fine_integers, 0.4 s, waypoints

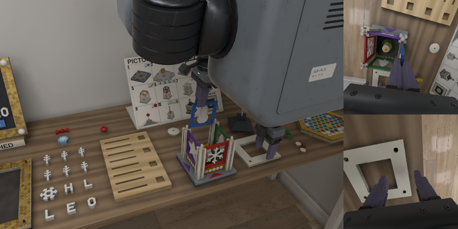R 244 -232 47, 0 0 -100, -100 1 0, 56. L 347 -4 245, 0 9 -100, 100 -1 0, 5. Base. Camera -377 420 749, 76 -34 -55, -40 -92 2
24366,-23237,4669,-22061,22346,2,5552,34737,-438,24544,-21827,-21679,-1052,488,0,0,0

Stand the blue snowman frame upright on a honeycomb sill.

24358,-23255,4671,-22063,22345,2,5607,34772,306,21251,-22165,-21985,-183,0,-6,9,-2
